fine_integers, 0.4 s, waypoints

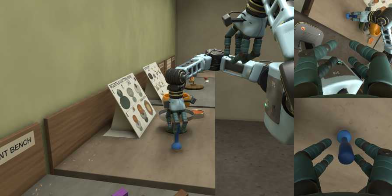R 463 -98 100, -2 2 -100, -48 87 2, 42, tips 19 -29 131, 19 30 131, -19 30 131, -19 -28 131. L 264 147 423, 27 -46 -85, 42 -74 53, 22, tips 18 19 131, 19 -19 132, -19 -19 131, -19 19 131. Camera 353 933 482, 22 -95 -23, -98 -22 -2
46336,-9774,9985,7825,-30284,-335,4237,1852,-2854,13093,1857,3003,13084,-1857,2990,13079,-1857,-2840,13142,26381,14710,42290,25089,6644,2033,2153,1826,1905,13114,1857,-1868,13152,-1857,-1895,13062,-1857,1881,13115

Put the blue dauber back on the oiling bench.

46376,-9740,17967,7827,-30284,-343,4107,1834,-2882,13097,1857,2850,13086,-1857,2821,13086,-1857,-2902,13076,26380,14720,42286,25101,6645,2039,2157,1826,1957,13137,1857,-1861,13157,-1857,-1916,13070,-1857,1952,13130
